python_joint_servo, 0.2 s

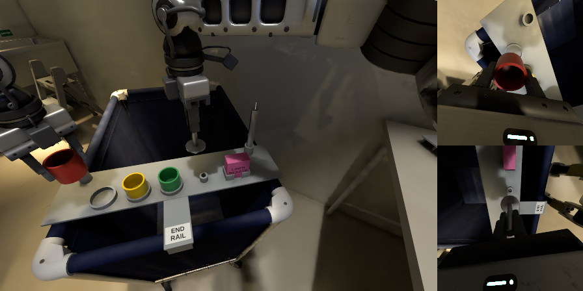R joints 113 -1 -103 69 -64 87 -49, 457 59 251, 0 0 -100, -90 -43 0, 13. L joints 89 74 -80 113 -87 98 -81, 383 340 195, 0 0 -100, 86 -50 0, 59. Torso joints 455. Base. Head 0 42. Camera 124 0 485, 74 0 -67, 0 -100 0
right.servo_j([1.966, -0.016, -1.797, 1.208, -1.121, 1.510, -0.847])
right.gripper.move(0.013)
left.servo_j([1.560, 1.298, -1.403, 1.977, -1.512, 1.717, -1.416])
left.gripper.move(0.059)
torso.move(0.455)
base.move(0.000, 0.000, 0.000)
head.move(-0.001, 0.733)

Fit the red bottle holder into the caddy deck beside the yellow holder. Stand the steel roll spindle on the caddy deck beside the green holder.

right.servo_j([1.963, -0.014, -1.799, 1.213, -1.124, 1.506, -0.845])
right.gripper.move(0.001)
left.servo_j([1.553, 1.297, -1.406, 1.978, -1.517, 1.709, -1.415])
left.gripper.move(0.049)
